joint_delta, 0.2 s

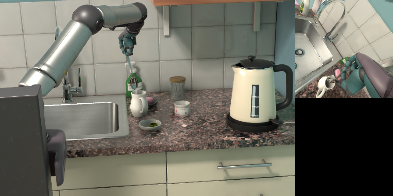R joints 46 53 19 43 18 59 -66, 671 -357 472, 11 -8 -99, 93 35 7, 0, tips 18 37 106, 20 51 108, 7 45 62, -10 43 56, -22 42 50. Torso joints 870. Camera -1260 -211 920, 94 -11 -31, -13 -99 -3

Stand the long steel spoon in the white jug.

R497514499484499501498501t502510495i501489492m500500500r500500500l500500500
